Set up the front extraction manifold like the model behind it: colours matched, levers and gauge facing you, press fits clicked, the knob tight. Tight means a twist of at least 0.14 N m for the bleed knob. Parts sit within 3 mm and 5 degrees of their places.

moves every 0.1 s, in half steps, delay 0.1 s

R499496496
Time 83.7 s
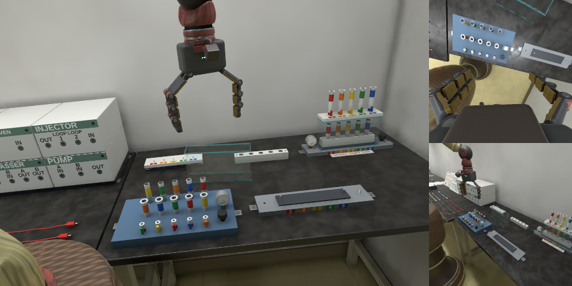C525 R488561401499600499594501535132e429440332

B498497500
B494490500
R502498498 B490480500
B486472500
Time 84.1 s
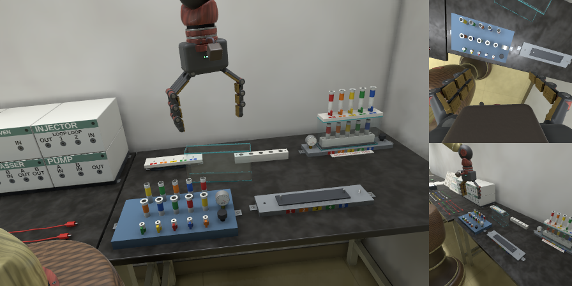C525 R492561400500600499594500535132e434440331

B482466500
B481464500
B482466500
B485472500
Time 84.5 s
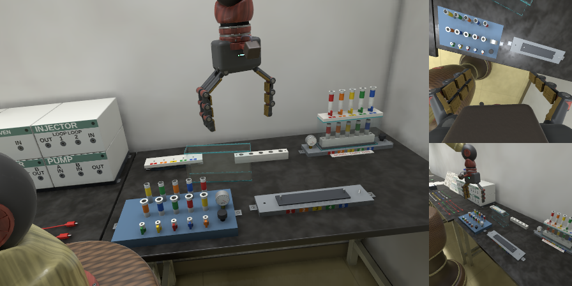C525 R510561398499600499594501535132e451440329

B489480500
B495489500
hold
hold
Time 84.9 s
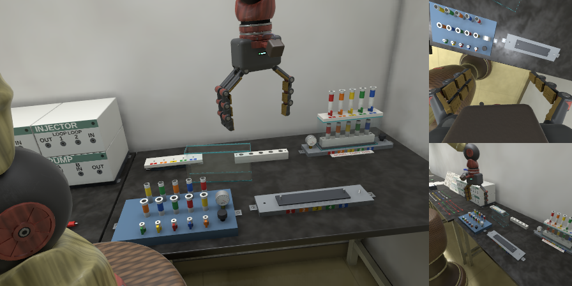C525 R516561397499600499594501535132e456440328

hold
hold
hold
hold
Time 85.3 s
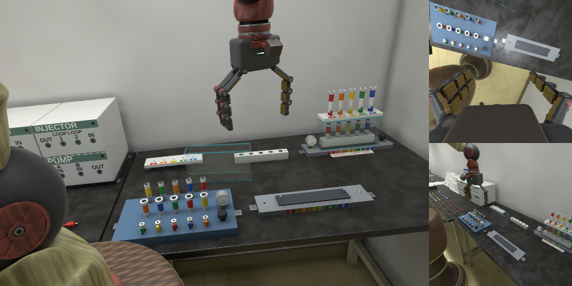C525 R516561397499600499594501535132e457440328

hold
R496500499500506500460
R494506501500512500460
R490514504500522500460
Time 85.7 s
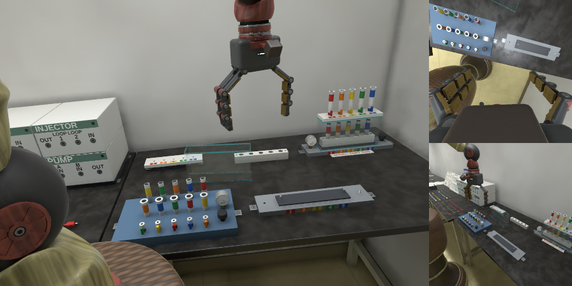C525 R515562397499600499595501530132e457440329

R485520507500530500500
R483522507502534500500
R481522509502534500460
R481522509500536500460
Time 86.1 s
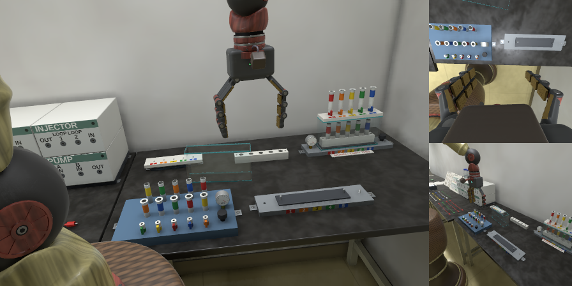C525 R512568400499600499600501506110e457441331

R483524509500536500460
R483524509502536500460
R483524509502536502460
R483524507502536502460
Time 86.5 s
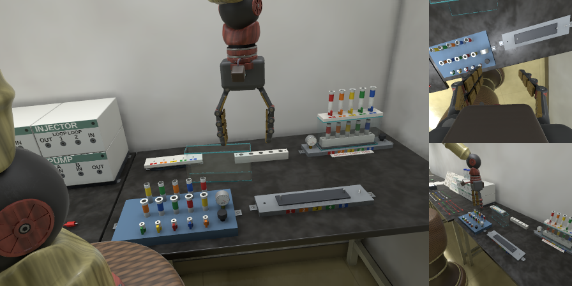C525 R509573402499600499598501478085e458443334

R483524507500536500460
R481524509500536500460
R481524509500536500466
R483524509502536500500
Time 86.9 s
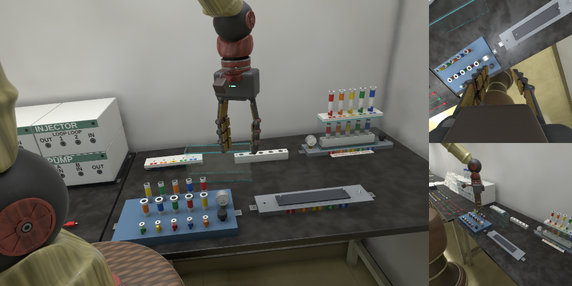C525 R505580405499600499588500452051e459444338

R483524509502536500500
R481524507500536500500
R483524509500536500500
R483524509502538500500
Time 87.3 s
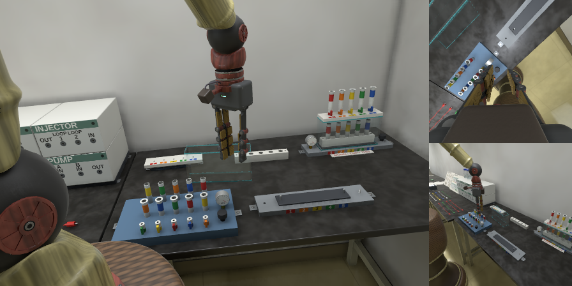C525 R502586407500600499572500430035e460446341

R483524509502538502500
R481524507502536502500
R483524507500536500500
R483524509500536500500
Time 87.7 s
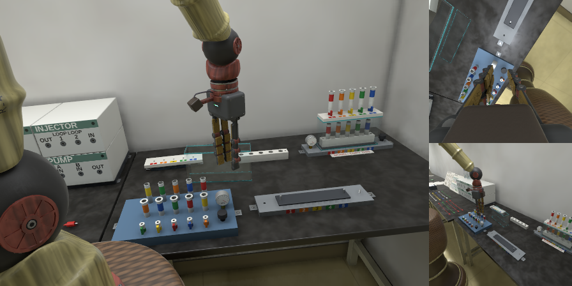C525 R498592409499600500549500413035e460449345

R484522511502536500500
R483520509502536500500
R487518504500536500500
R490514502500534500500
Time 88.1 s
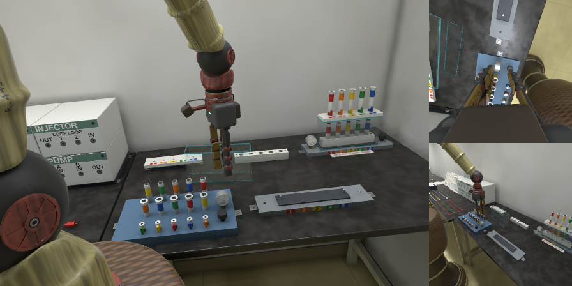C525 R495597412500600500523500403035e461451349

R492512503502528500500
R490518504502520500500
R489528504500514500500
R490542504
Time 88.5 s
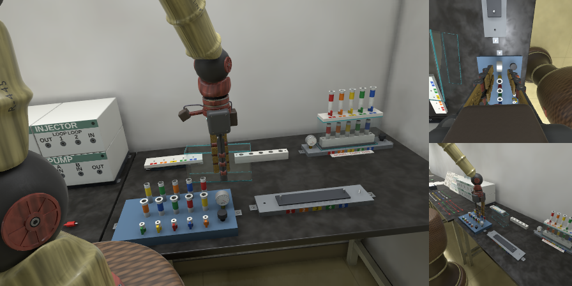C525 R493602413500600500507500400035e461453352

R492548503
R496538499
R498520498502500500500
hold
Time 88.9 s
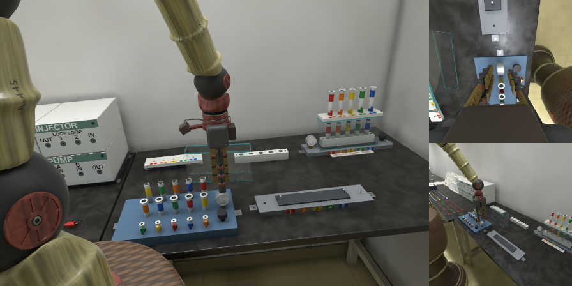C525 R492611414500600500506500400035e464457357

R497498496
hold
R500498498
hold
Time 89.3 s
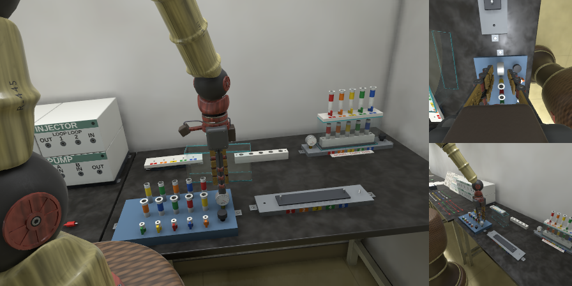C525 R492611414500600500506500400035e464458357

hold
R499494496
R499494494
hold
hold
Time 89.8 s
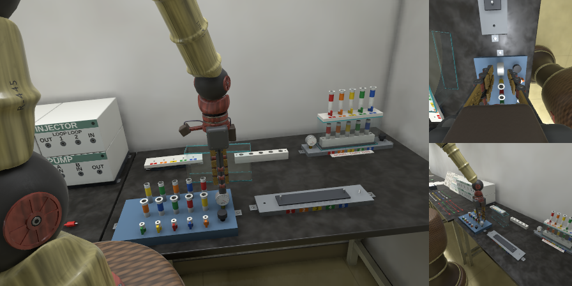C525 R492611413500600500506500400035e463457357

hold
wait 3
R498506498
R496520499
R496530499
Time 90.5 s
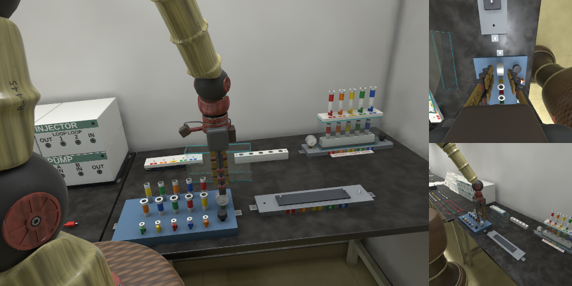C525 R492613413500600500506500400035e464459358

R498532498
R500524500
R500516498
hold
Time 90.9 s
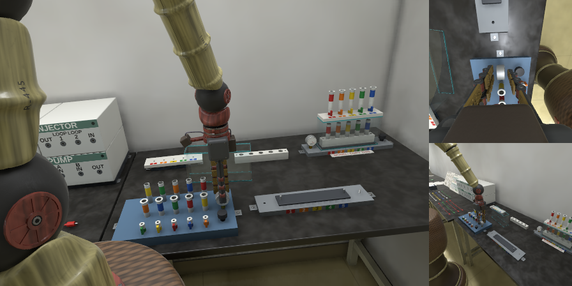C525 R492619414500600500506500400035e466462362

hold
hold
R499496496500500500474
hold
hold
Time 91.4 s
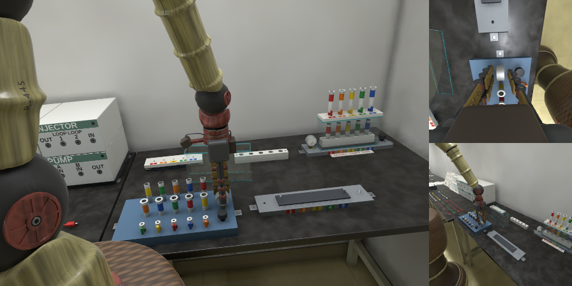C525 R492619413500600500506500400035e466462362

hold
R498498498
hold
hold
R500496498
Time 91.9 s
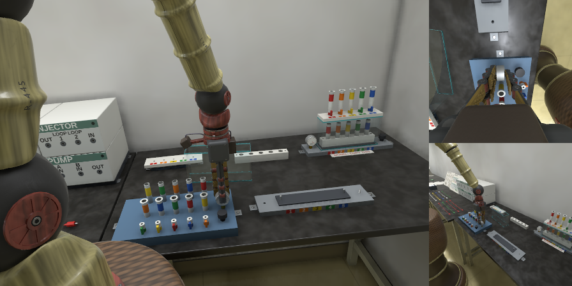C525 R492619413500600500506500400020e466462362

hold
hold
hold
hold
R497482496
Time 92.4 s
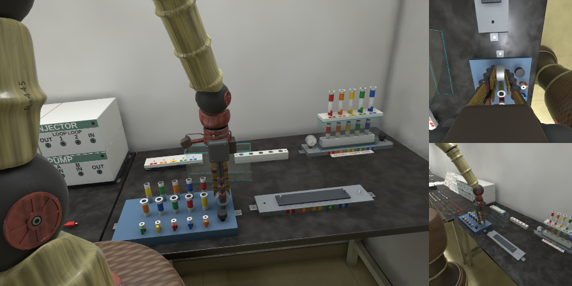C525 R492619413500600500506500400019e466462362

R500468498
R508456499
R518454501
R542466507
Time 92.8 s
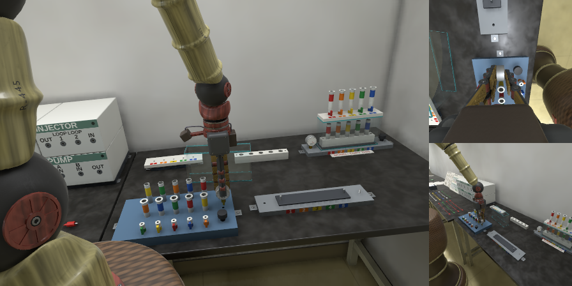C525 R494612414500600500506500400019e465458358

R566484509
R583498510498500498500
R591498513
R583500512
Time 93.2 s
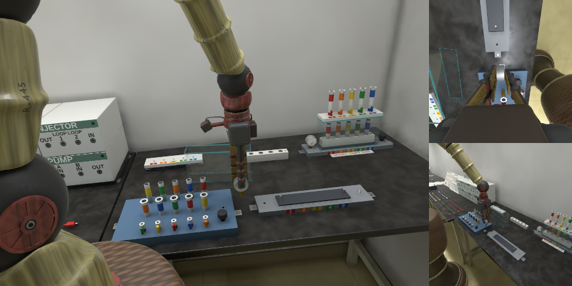C525 R511611417499600499506499400019e473462360

R570504508
R548516506
R529526503
R512524500
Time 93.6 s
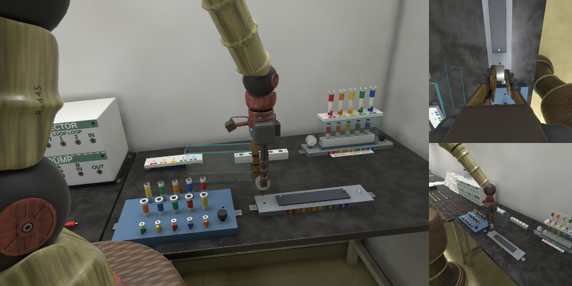C525 R522615419500600499506499400019e480467363

R502514498
R497504496
hold
R500496498
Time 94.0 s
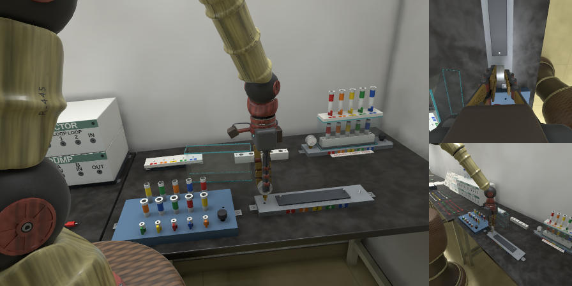C525 R523617419500600499506499400019e481468364

hold
hold
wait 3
R498500498
R496504499502500500500
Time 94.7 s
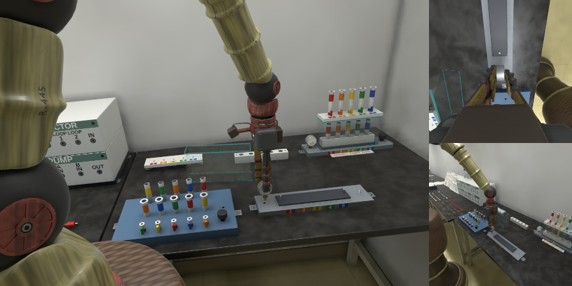C525 R523617419500600499506499400019e481469364

R495504497
R497500496
R498500498
R500504498
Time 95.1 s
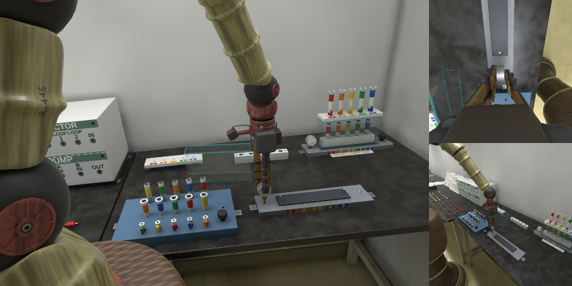C525 R522619419501600500506500400019e481469364

R500506498
R500504498
hold
hold
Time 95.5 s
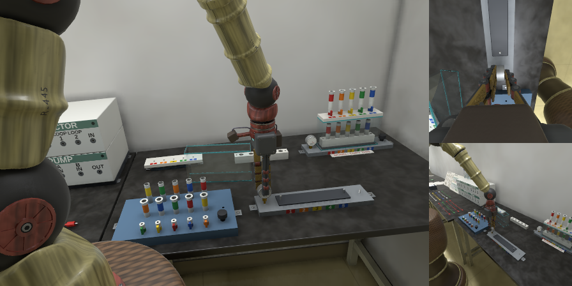C525 R522620419500600500506500400019e482470365

hold
R499498496
R499502496
R500506498
R498508498
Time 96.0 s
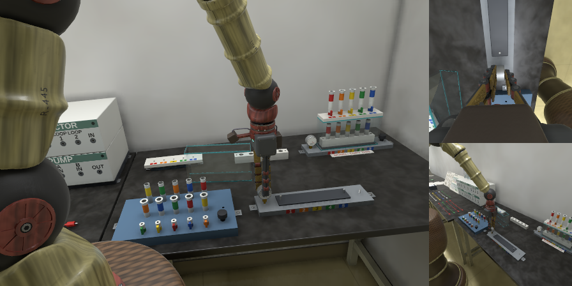C525 R522621419500600500506500400019e482471365

R498506498
R500506498
R499508496
R499512496
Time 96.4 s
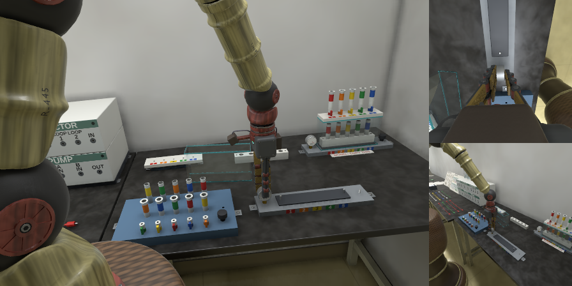C525 R522622419500600500506500400019e482471366

R499516496
R499520496
R500520498
hold
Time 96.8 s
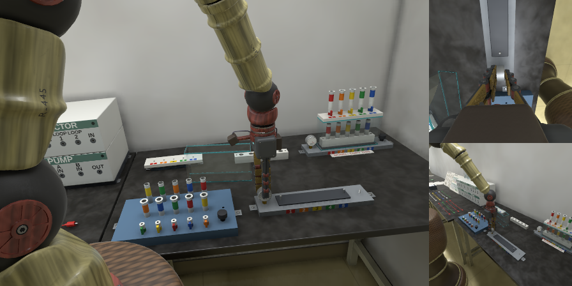C525 R522622419500600500506500400019e483472366

R500498498
hold
hold
hold
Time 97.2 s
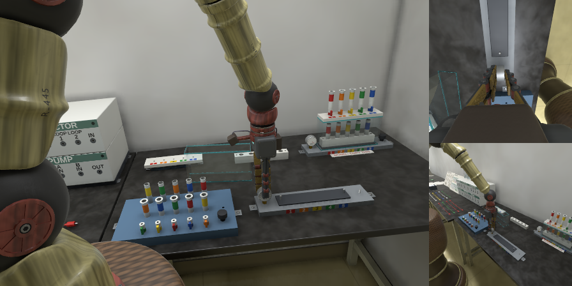C525 R522622419500600500506500400019e482472366

hold
hold
R500494498
R500490498
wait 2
R500492498
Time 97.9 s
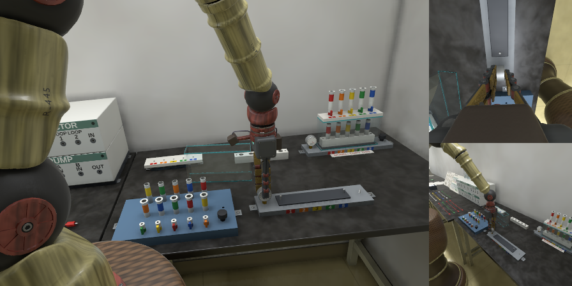C525 R522622419500600500506500400019e482471366

R500494498500500500510
hold
hold
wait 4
R499496496
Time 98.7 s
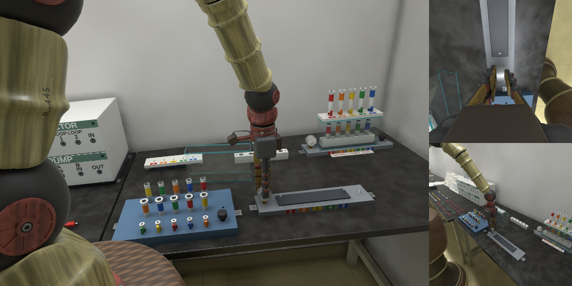C525 R522622419500600500506500400023e482471366

hold
hold
hold
hold
hold
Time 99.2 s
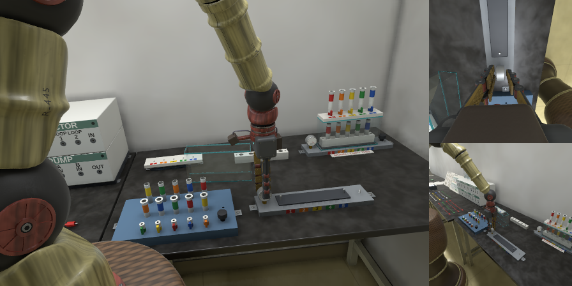C525 R522622419500600500506500400029e482471366

hold
R498496498
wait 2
R497496496
hold
R498494498
R500480498
R499462496
